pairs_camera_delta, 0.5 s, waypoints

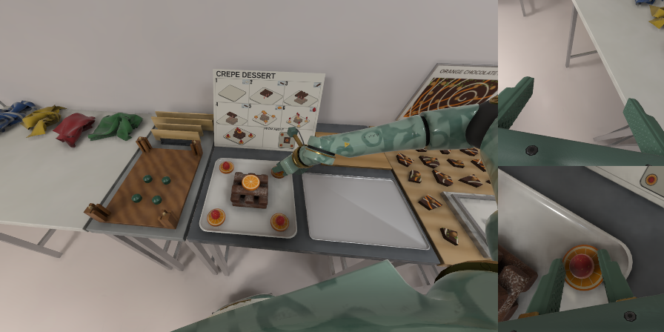R 114 1 655, -35 20 91, 77 -50 41, 38. L -668 161 95, -63 8 77, 57 -62 53, 102. Base. Head -15 50. Camera 548, 0 -64 -77

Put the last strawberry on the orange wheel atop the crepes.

R: position x=+83 y=-57 z=-5 rotation rx=-0.3 ry=+9.1 rz=+11.5 grip=+3 | L: position x=+0 y=+0 z=+0 | base forward=+0 left=+0 turn_left=+0.0
